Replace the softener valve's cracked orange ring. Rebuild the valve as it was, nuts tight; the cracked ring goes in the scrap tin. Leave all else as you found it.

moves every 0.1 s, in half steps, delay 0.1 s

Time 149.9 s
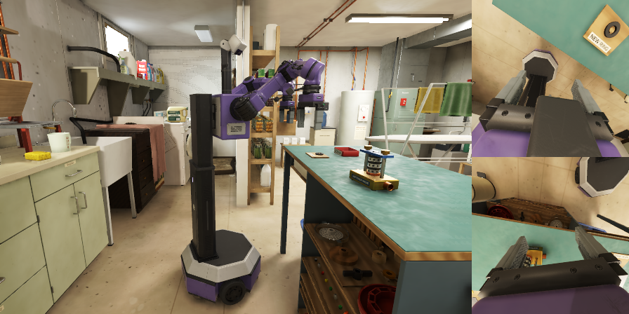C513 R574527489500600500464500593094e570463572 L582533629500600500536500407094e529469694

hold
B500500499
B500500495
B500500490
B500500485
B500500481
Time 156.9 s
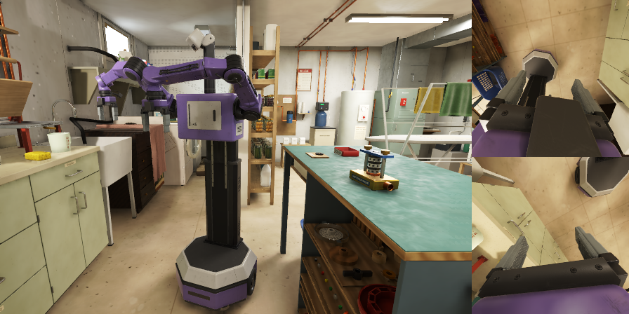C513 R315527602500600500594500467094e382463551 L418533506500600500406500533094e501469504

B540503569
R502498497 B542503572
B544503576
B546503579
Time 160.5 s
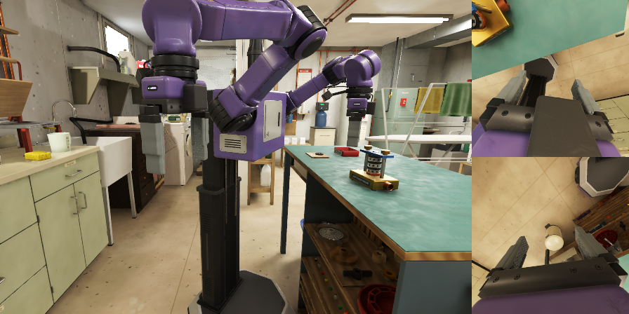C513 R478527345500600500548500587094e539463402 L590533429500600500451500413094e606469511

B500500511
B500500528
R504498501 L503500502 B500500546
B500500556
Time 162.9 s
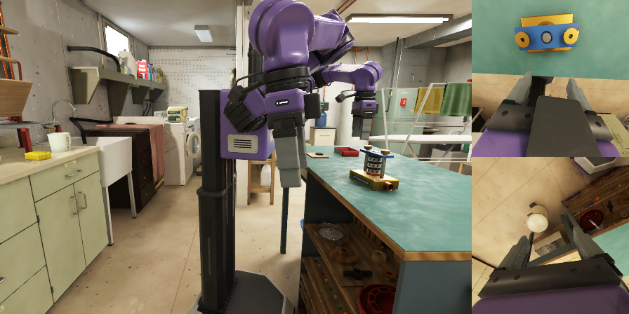C513 R527532343517598497537496593087e561465415 L616534470500600499488499401072e604470553

R641510523499516467495 L574506620502472501494
R642506526498514469500 L574506620500472500500
R635504525498514472500 L570506612500474500500
R596502520498508479500e504498550 L550506581501482498500
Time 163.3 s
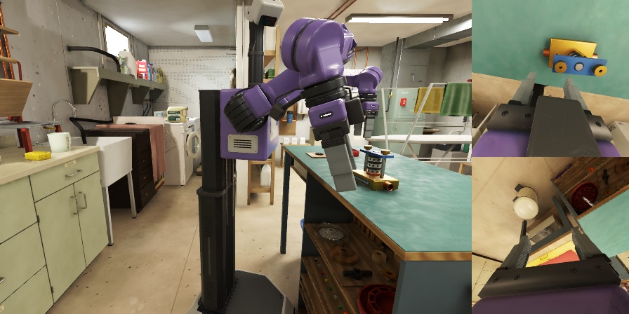C513 R550534346534594494544490589082e567469425 L629535489500600499504499400060e603472569

R552502510e472458529 L527504544503490500500
R516500502499502494500e445426512
Re432418503
Re425420498
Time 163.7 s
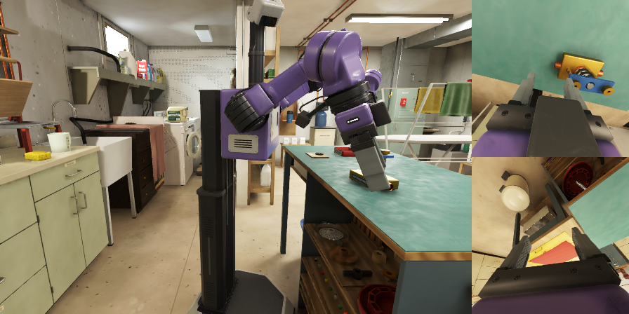C513 R563534349542590492546487588082e564465431 L635536500500600499512499401060e602474576

Re419424493
Re414430490
R527498507498502496497e432448498 L513500519500496500493
R571500514497506488500e472478519 L535502555500486500500
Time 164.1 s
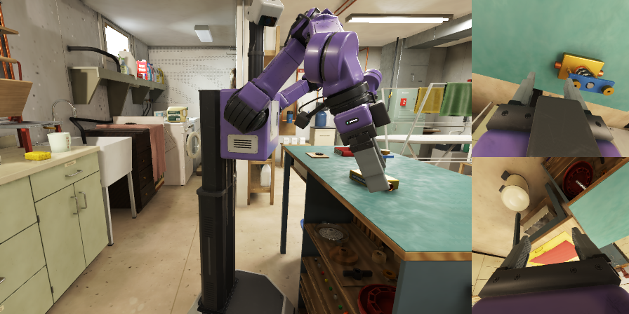C513 R563534349542590491546486588082e551452430 L635536500500600500512500401060e602474576

R611500523496512482500e511506540 L556504590500478500494
R639502533495514477500e521516550 L573508611499474502500
R646502541493516475495e507506545 L569508606499476502497
R644502542491516474500e489494536 L554506583500480500500
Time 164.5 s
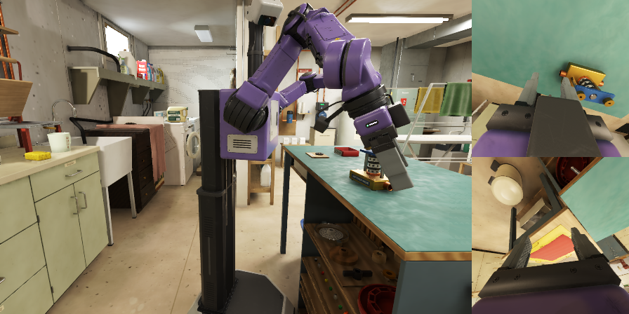C513 R577534352549586487550484585079e549451435 L642536511500600500522500402047e599476583

R637500542493518475500e477486528 L531502552
R632500543493520475500e476486520 L514500525501494498500
R627500549495524477495e477486515
R622500556495526479500e480488510
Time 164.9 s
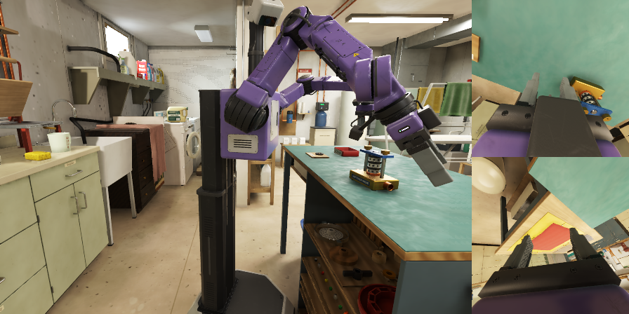C513 R600535359559578478555481581074e547449440 L649537522500600500530500405044e598478588

R614500565498526482497e481490509
R602500571501528486500e484492506
R576498562503524490500e479488488
R545498540e470480459
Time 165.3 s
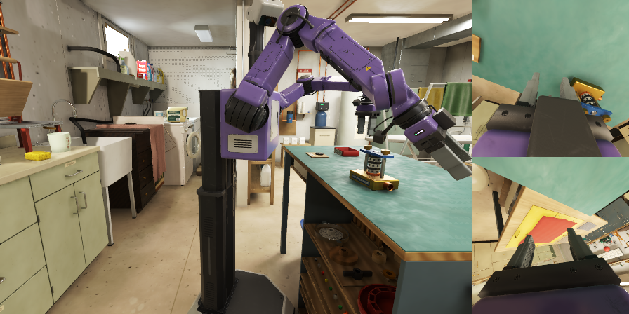C513 R620535369562571468565476572066e544448442 L650537523500600500531500405044e597478588

Re462476433
Re460478425
Re465484433
R500500500500500500497e475490450
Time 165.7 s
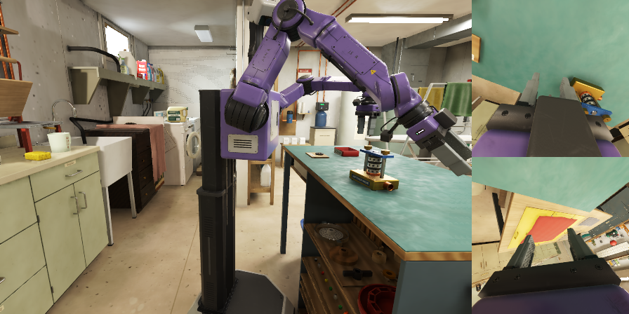C513 R626535374562570464569473567066e539445433 L650537522500600500531500405044e597478588

R514500522503506500500e482494463
R534500552504516501500e494500474
R545502582509524504500e503504475
R545502599511526508496e511508481
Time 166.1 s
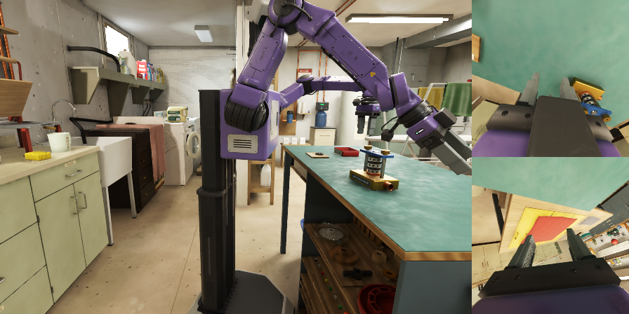C513 R628535376561570463571472565063e536443426 L650537522500600500531500405044e597478588

R535500609516526512500e513508485
R527498613518524516497e517510490
R518496619522522518500e520510492
R511494621522518521500e522512496
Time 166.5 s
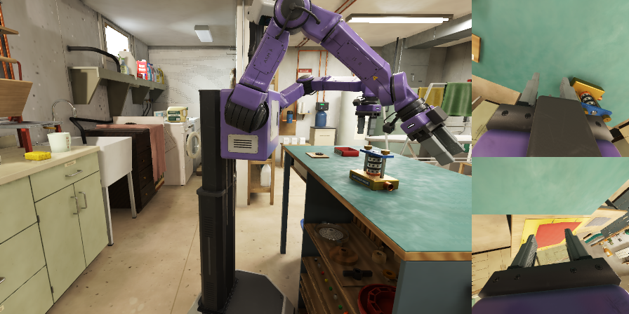C513 R634535394551576460581472551056e538445424 L650537522500600500531500405044e597478588

R506494625525516523500e526514501
R505494627526514526495e531516505
R504494628527514524500e536518508
R502496627529514525497
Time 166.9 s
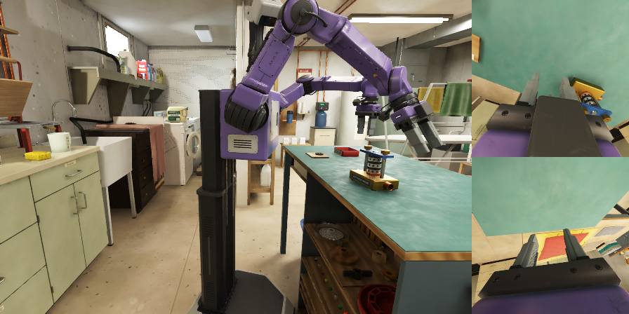C513 R636534414537587466589477539051e542447424 L650537522500600500531500405044e597478588

R499498628529514525500
R498500626530514527500
R497500624531516525500
R498502616531516525496e547536514
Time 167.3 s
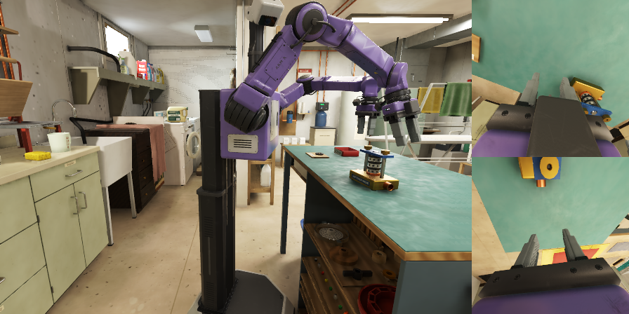C513 R636533435521595478595486528048e549450427 L650537522500600500531500405044e597478588

R496504601530516524500
R496504581526514521500
R496502556520512517500
R498502538513508512500
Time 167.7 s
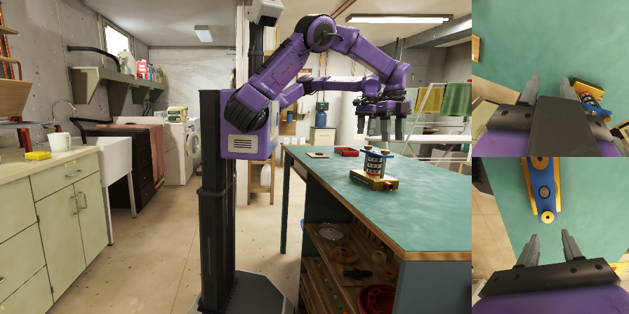C513 R635534453506600494598495518044e556456430 L650537522500600500531500405044e597478588

R498502520509504509500
R497500510505502504500
hold
hold
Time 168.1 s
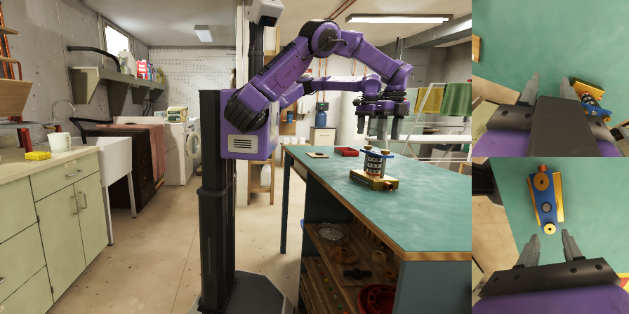C513 R635534458500600500599500514044e558458430 L650537522500600500531500405044e597478588

R500504500500522500500
R500510500500544500496
R500520500500570500500
R498532499500578500500
